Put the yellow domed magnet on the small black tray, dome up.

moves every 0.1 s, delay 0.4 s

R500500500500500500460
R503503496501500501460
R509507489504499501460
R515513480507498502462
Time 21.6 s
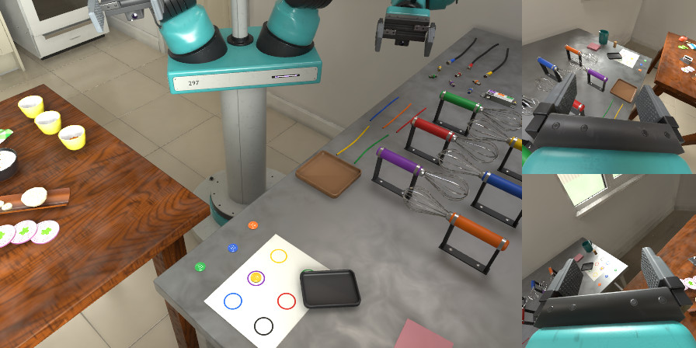C544 R446577424518513403402514484094 L579611463473518405404503528094

R520517474508498503500
R524522469510498504500
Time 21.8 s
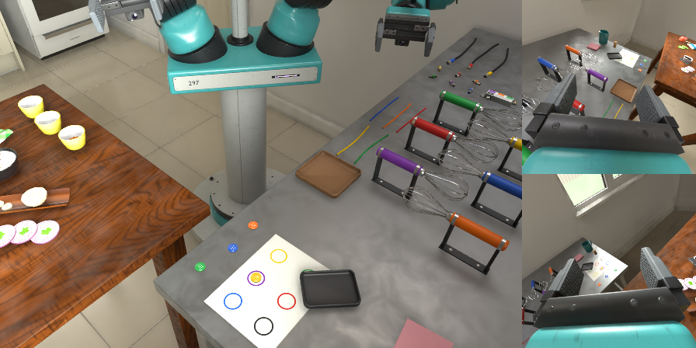C544 R447577423518513403402514484087 L579611463473518405404503528094

R526525467512498505500
R527527466512498504500
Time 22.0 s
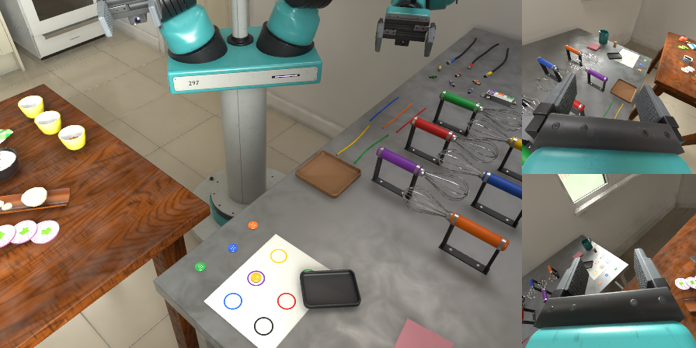C544 R449579420519517403402514483069 L579611463473518405404503528094

R527529465513498504500
R524527469512498504500
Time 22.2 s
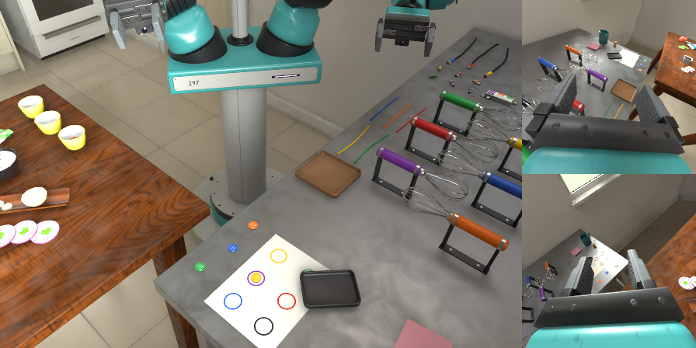C544 R454583414520524405402512483051 L579611463473518405404503528094

R521523474510497504500
R519521477509498504500
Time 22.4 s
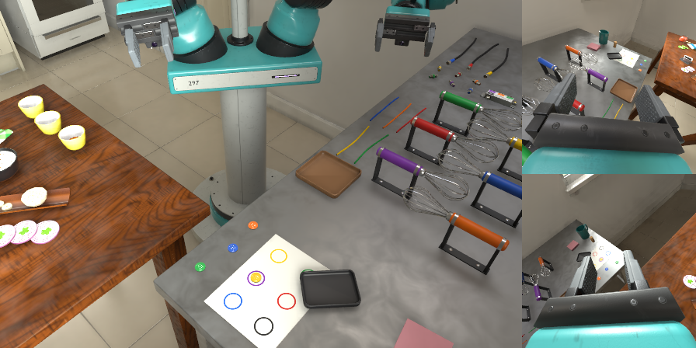C544 R460589407520533408402510482044 L579611463473518405404503528094

R517521478508498503500
R517521478508498502500
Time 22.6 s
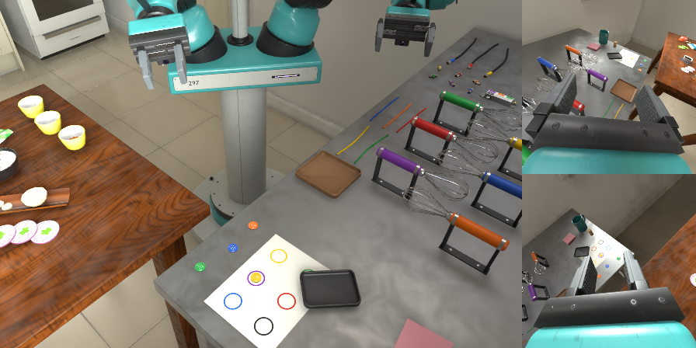C544 R465595399520542412402509482044 L579611463473518405404503528094

R516521478509498503500
R518523478509497503500
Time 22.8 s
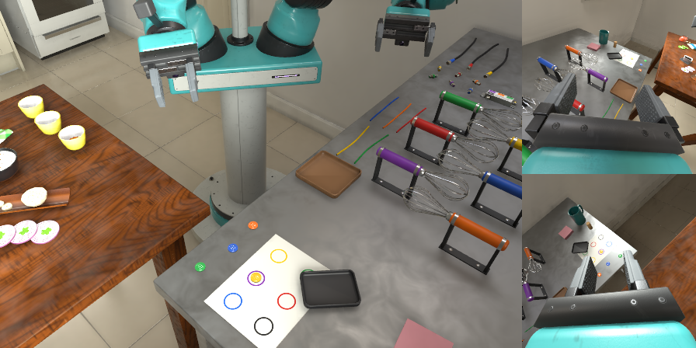C544 R470600393520549415402507481044 L579611463473518405404503528094

R518526477509497503500
R519528476510498503500
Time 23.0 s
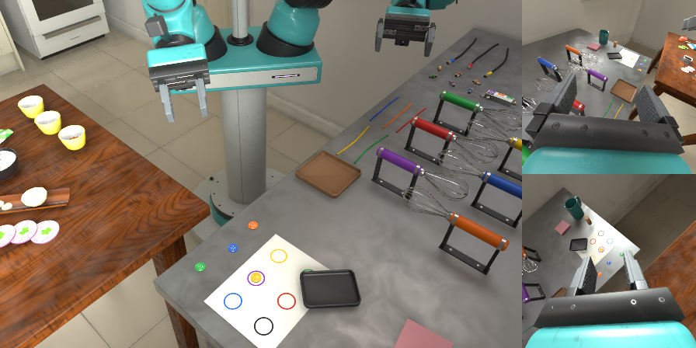C544 R474605388520554418402506480044 L579611463473518405404503528094

R520532474511498504500
R522535473512497504500
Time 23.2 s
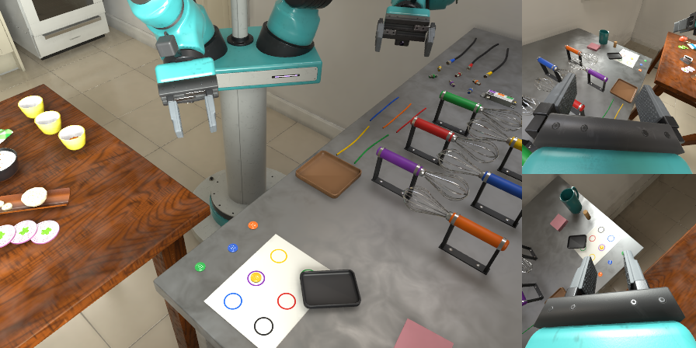C544 R478609383520560423402505479044 L579611463473518405404503528094

R522538473512497504500
R521539474512497504500
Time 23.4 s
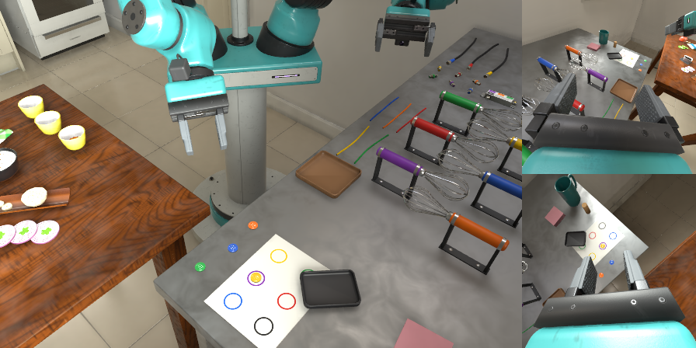C544 R482615378519566427403504478044 L579611463473518405404503528094

R520540476512497504500
R519543477512497504500
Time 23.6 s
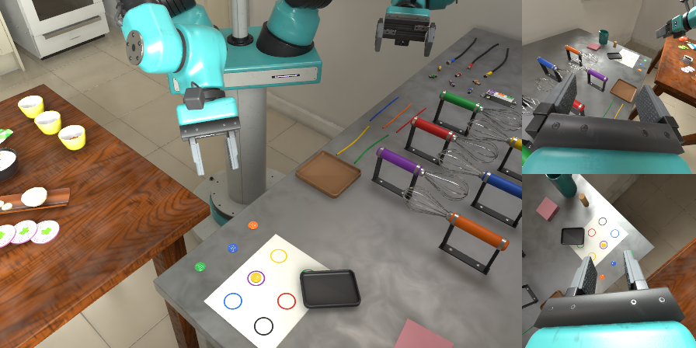C544 R487622372518572433403503477044 L579611462473518405404503528094

R517544480512497505500
R514544483511498504500
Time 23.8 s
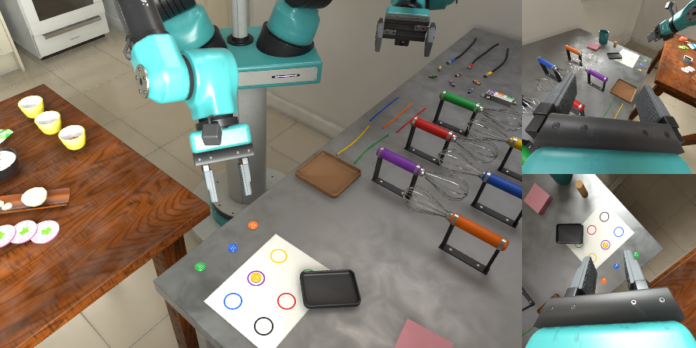C544 R492631366517579441403502475044 L579611462473518405404503528094

R510540489508499503500
R506534493504499502500
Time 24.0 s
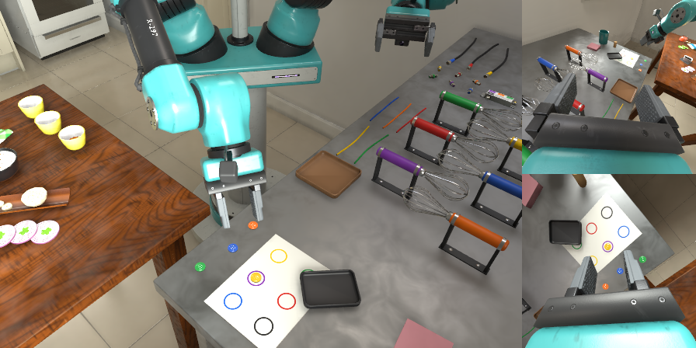C544 R496640360516585449404501473044 L579611462473518405404503528094

R503523497
R500514499500500500500
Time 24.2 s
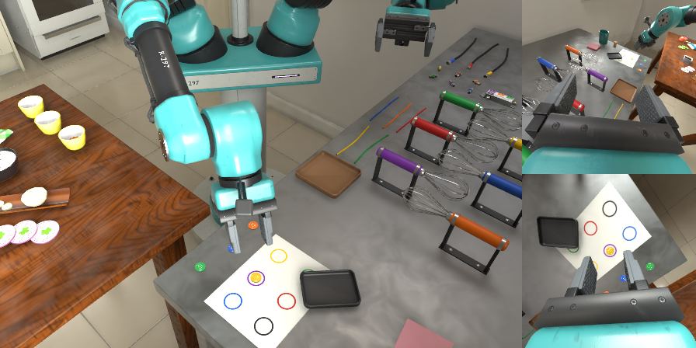C544 R499649356513590458404500471044 L579611463473518405404503528094

hold
R500502499
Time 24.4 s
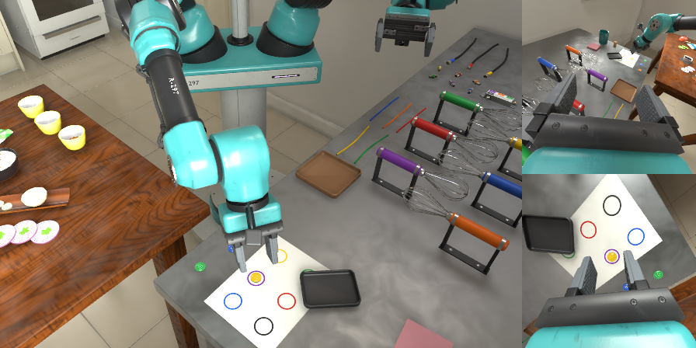C544 R501658354512592463404500470044 L579611463473518405404503528094

hold
hold
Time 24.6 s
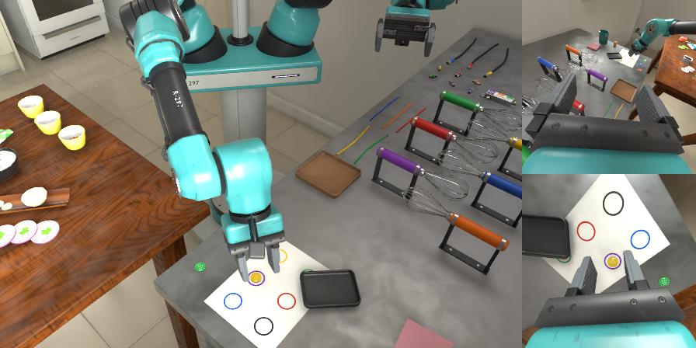C544 R502662353512592463405500470044 L579611463473518405404503528094

R500500500500500500490
R500502499
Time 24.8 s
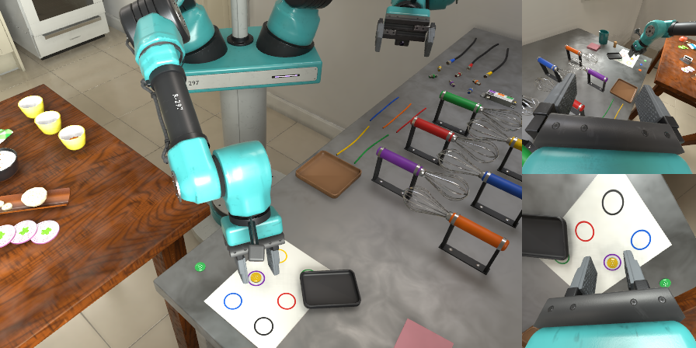C544 R502663353512592463405500470044 L579611463473518405404503528094

R500504497
R500504496
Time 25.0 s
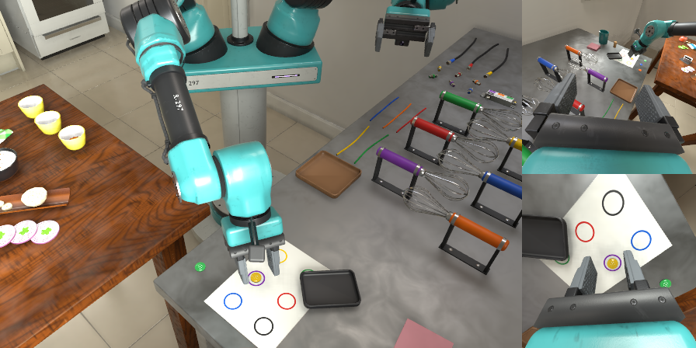C544 R502663353512592463405500470044 L579611463473518405404503528094

R499504497
R499505497
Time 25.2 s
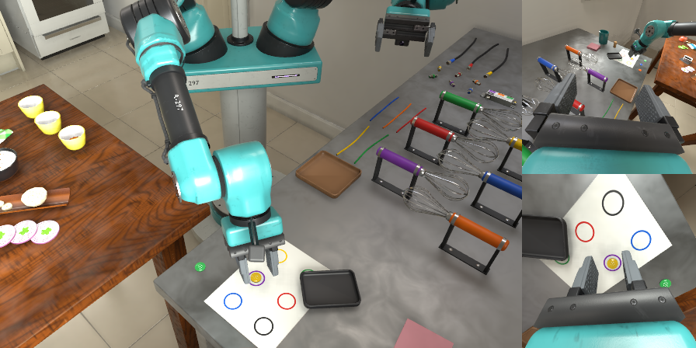C544 R502663353512592463405500470036 L579611463473518405404503528094

R500506497
R500506498
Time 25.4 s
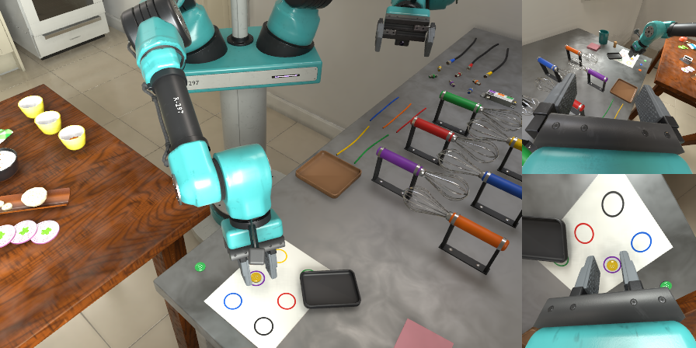C544 R502664352512592463405500470034 L579611463473518405404503528094

R500504499
R500504500
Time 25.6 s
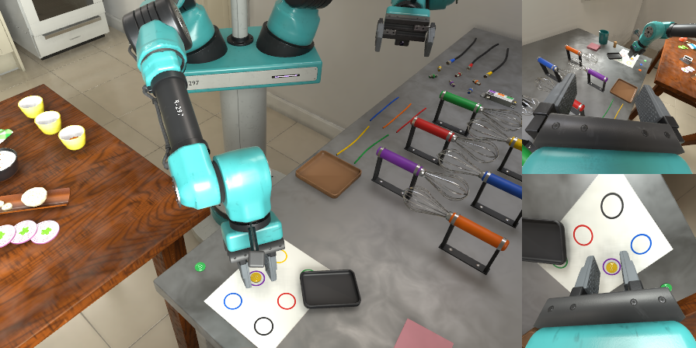C544 R501665352512592463405500470034 L579611463473518405404503528094

R500505500
R500505500
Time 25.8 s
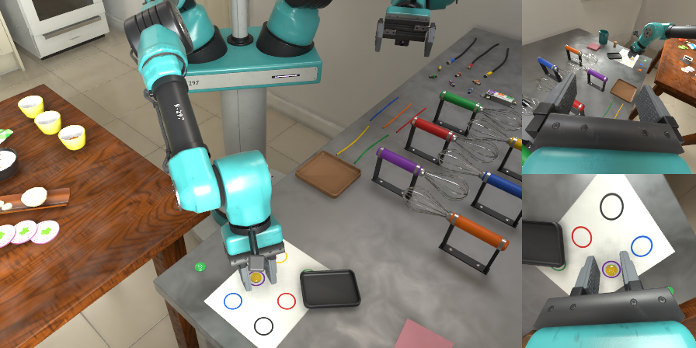C544 R502667351512592463405500470034 L579611463473518405404503528094

R500500500
hold
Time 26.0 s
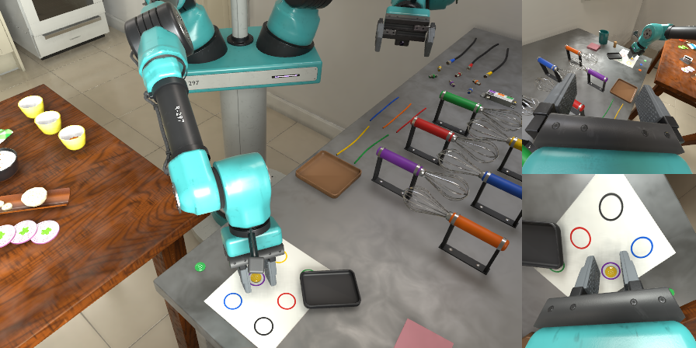C544 R501668351512592463405500470034 L579611463473518405404503528094

hold
hold
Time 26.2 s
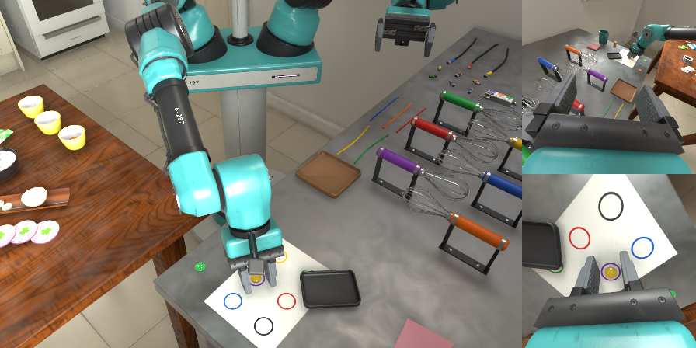C544 R501668351512592463405500470034 L579611463473518405404503528094

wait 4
R501499501
hold
hold
hold
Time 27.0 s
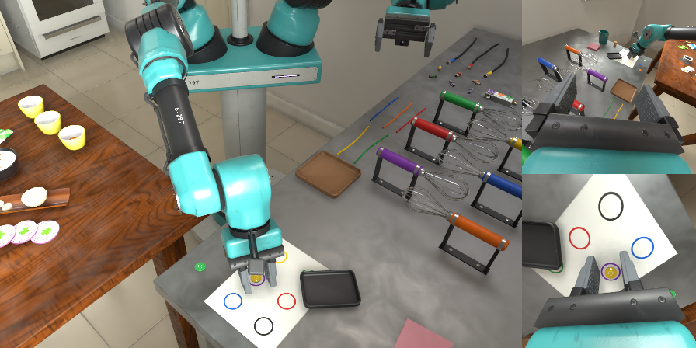C544 R501668351512592463405500470034 L579611463473518405404503528094

R499500500500500500480
hold
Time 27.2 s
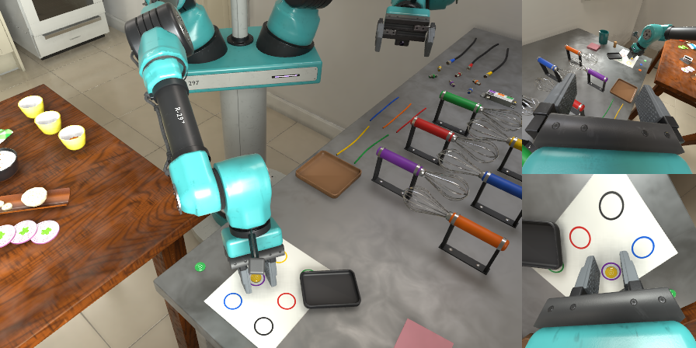C544 R502668351512592463405500470034 L579611463473518405404503528094

hold
hold
hold
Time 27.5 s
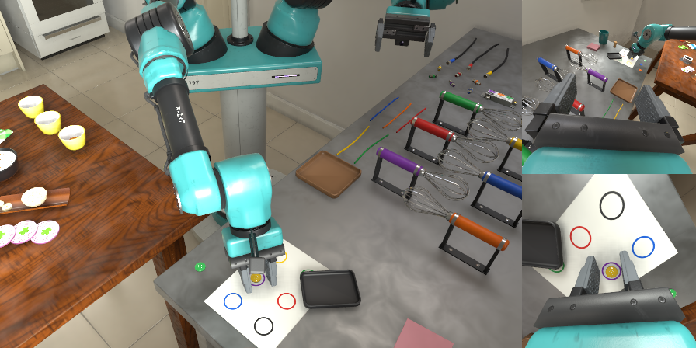C544 R502668351512592463405500470034 L579611463473518405404503528094

hold
R500500500500500500495
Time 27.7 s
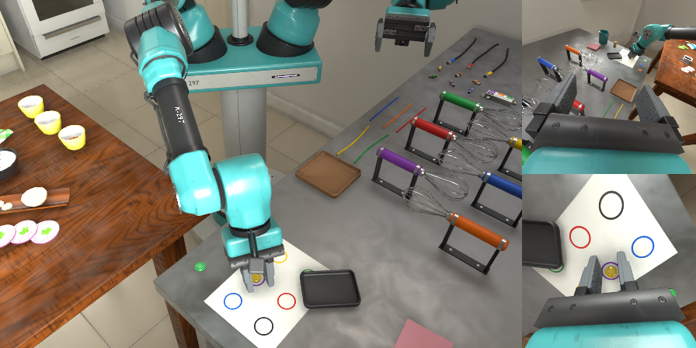C544 R501668351512592463405500470022 L579611463473518405404503528094

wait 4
R501494500
R503487499
R509480499498500500500
R516477498496500499500
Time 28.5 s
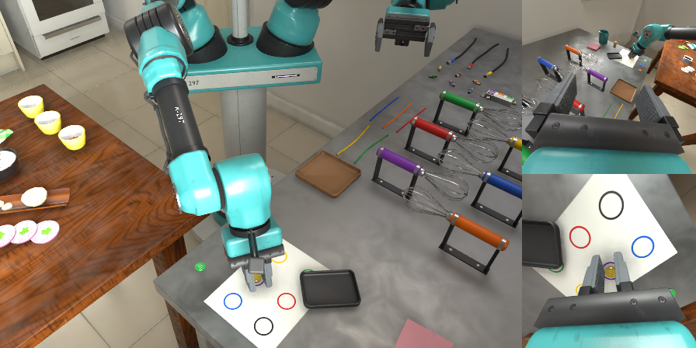C544 R501668351512592463405500470019 L579611463473518405404503528094

R529476497495501499500
R538483495494501498500
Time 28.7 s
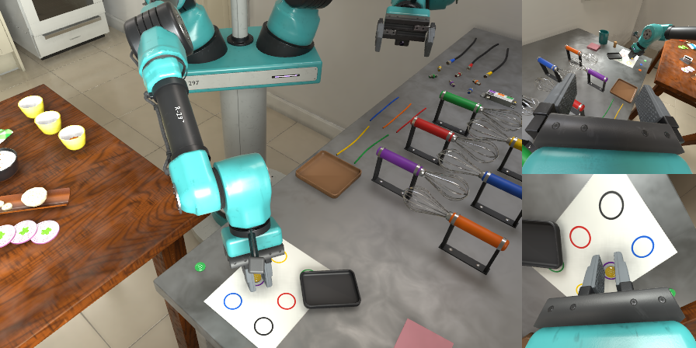C544 R502667351512592463405500470019 L579611462473518405404503528094

R544492495493501498500
R544501495493501498500
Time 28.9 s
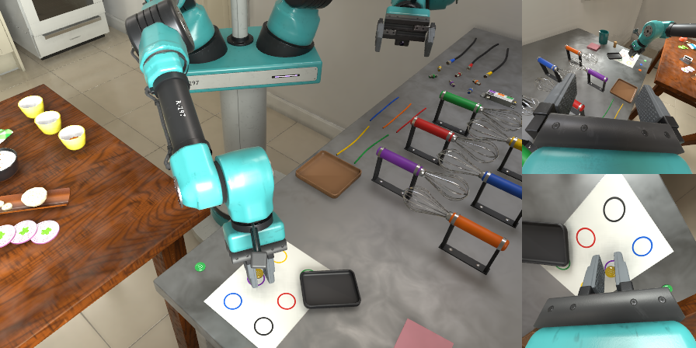C544 R503663351512592462405500470019 L579611462473518405404503528094

R536510496494501499500
R526516497495500499500
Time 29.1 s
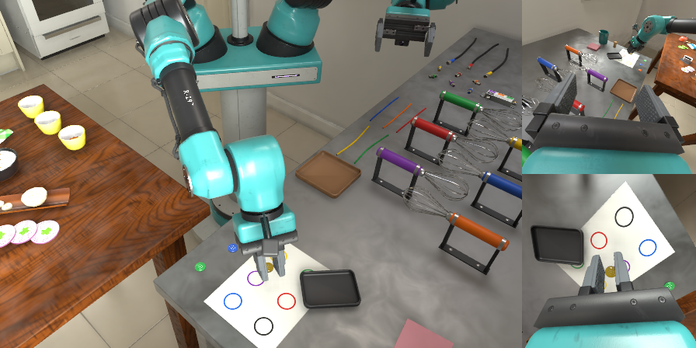C544 R509658350512590459404500471019 L579611463473518405404503528094

R514515498
R505511499
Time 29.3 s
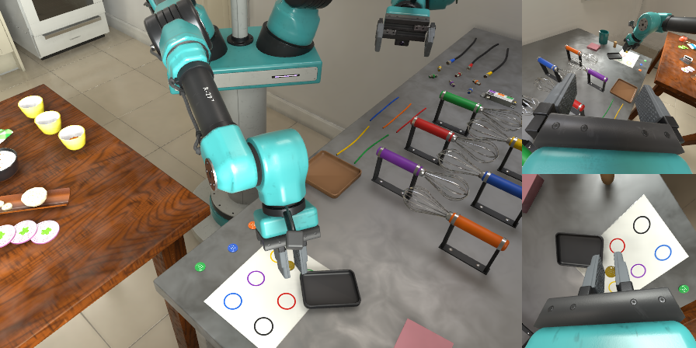C544 R518655349514588454404500471019 L579611463473518405404503528094

R501505500
R500502500
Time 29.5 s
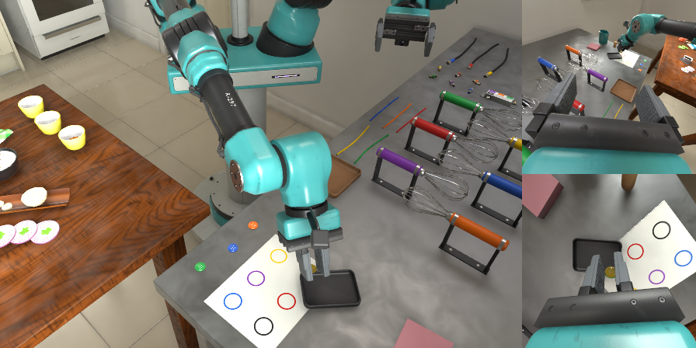C544 R527657348514586450404499472019 L579611463473518405404503528094

hold
hold
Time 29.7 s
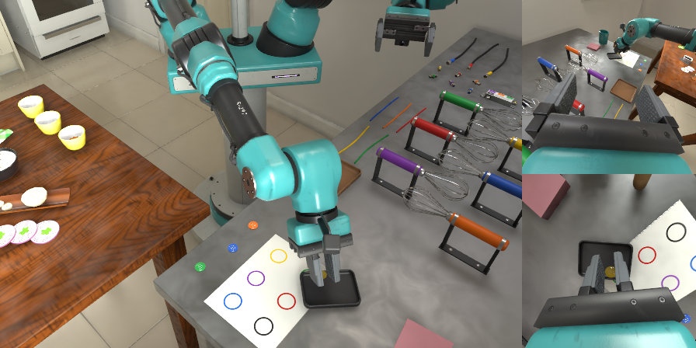C544 R530661348515584449404499472019 L579611462473518405404503528094

R500501500
R500503500
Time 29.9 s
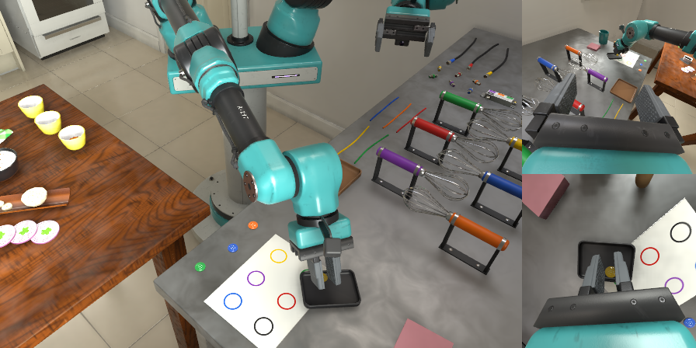C544 R531662348515584448404499472019 L579611463473518405404503528094

R500505500500500499500
R500505500
R500505500
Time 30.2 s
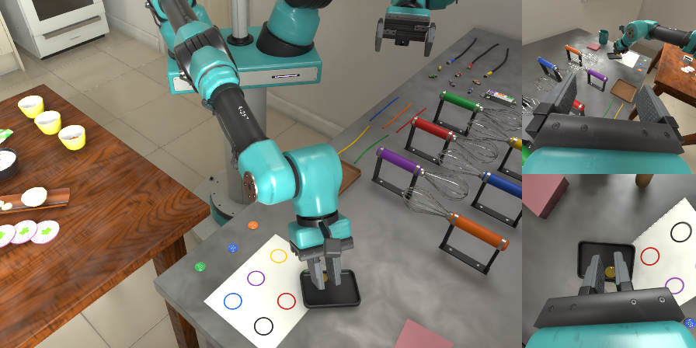C544 R531662348515584448404499472019 L579611463473518405404503528094

R500506500
R500506500
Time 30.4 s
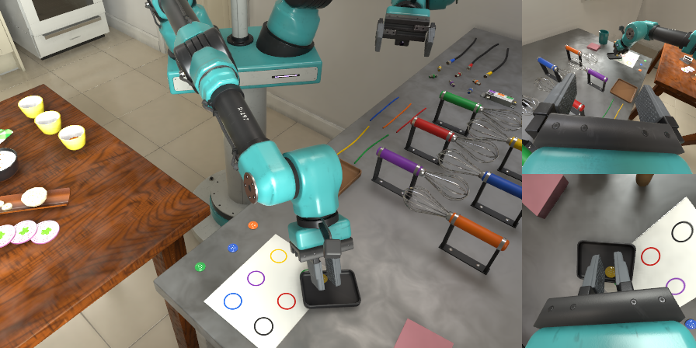C544 R531663348515584448404500472019 L579611463473518405404503528094

R500505500
R500504500
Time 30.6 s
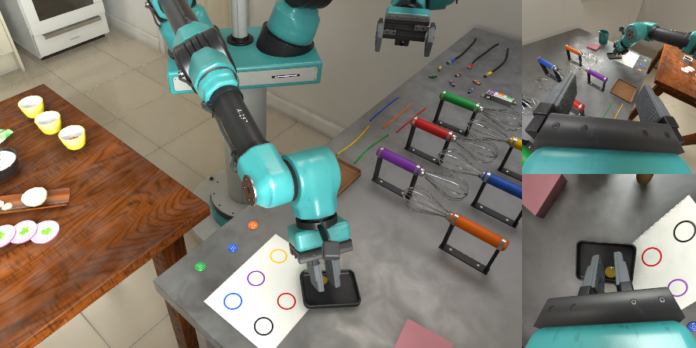C544 R531664348516584448404500472019 L579611463473518405404503528094

R500500500
hold
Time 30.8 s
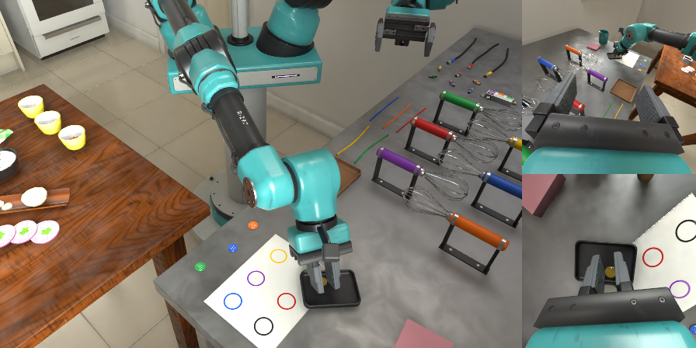C544 R531665348516584448404500472019 L579611463473518405404503528094

hold
hold
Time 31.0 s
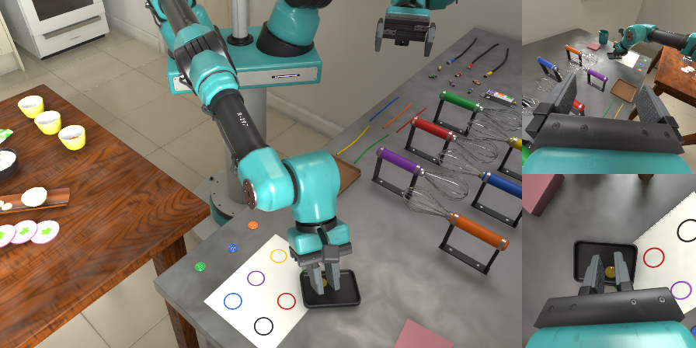C544 R531666348516584448404500472019 L579611463473518405404503528094

hold
hold
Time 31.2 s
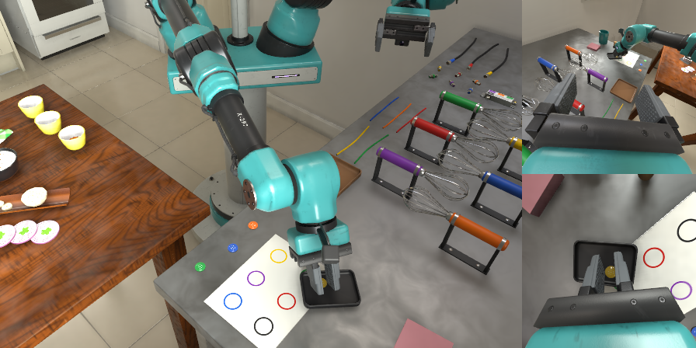C544 R531666348516584448404500472019 L579611463473518405404503528094

R500500500500500500510
hold
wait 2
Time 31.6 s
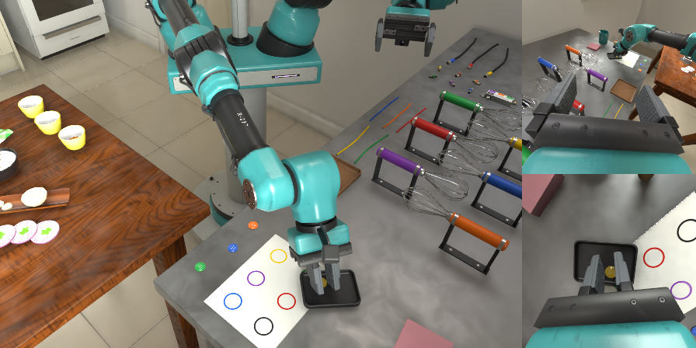C544 R531666348516584448404500472019 L579611463473518405404503528094

R500498500
R500493500
